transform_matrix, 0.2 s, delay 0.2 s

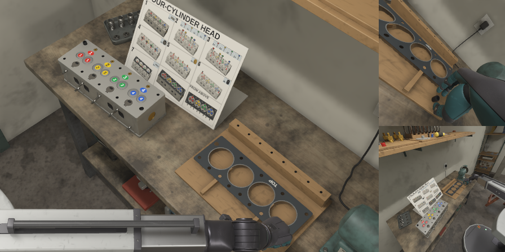R 700 -236 40, 2 -11 -99, 99 17 0, 23, tips 15 28 122, 24 66 123, 7 67 123, -9 31 78, -18 32 70. Base. Camera 266 -555 1274, 29 51 -81, 87 -50 0
matrix: -0.170 0.985 0.022 0.700 0.979 0.172 -0.107 -0.236 -0.109 0.003 -0.994 0.040; gripper: 0.023; thumb: 0.015 0.028 0.122; index: 0.024 0.066 0.123; middle: 0.007 0.067 0.123; ring: -0.009 0.031 0.078; little: -0.018 0.032 0.070
base: 0.000 0.000 0.000

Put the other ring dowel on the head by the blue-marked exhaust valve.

matrix: -0.170 0.985 0.022 0.701 0.979 0.172 -0.107 -0.236 -0.109 0.003 -0.994 0.031; thumb: 0.015 0.029 0.122; middle: 0.007 0.066 0.123; little: -0.018 0.032 0.071
